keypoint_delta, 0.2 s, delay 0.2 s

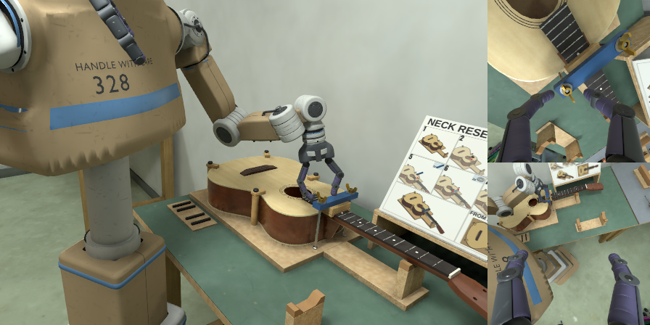R -151 26 514, 48 83 29, 34 13 -93, 126, tips 0 -74 146, 0 74 147. L 230 418 904, 23 97 -6, 97 -23 1, 47, tips 0 32 146, 0 -31 147. Base. Camera 612, 1 35 94, 100 -4 0

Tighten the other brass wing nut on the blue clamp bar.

R500500500 L500502498504498500495500501t500500500i500500500 B500500500
